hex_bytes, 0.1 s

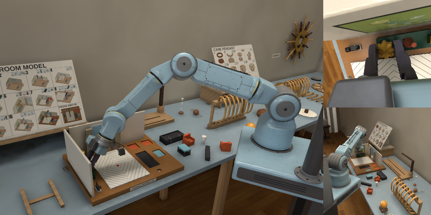R -225 629 860, -42 85 -31, -60 0 80, 26. Base. Camera 702, 3 40 92, 100 -7 0

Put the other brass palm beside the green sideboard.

8008008008008008006F1800800800
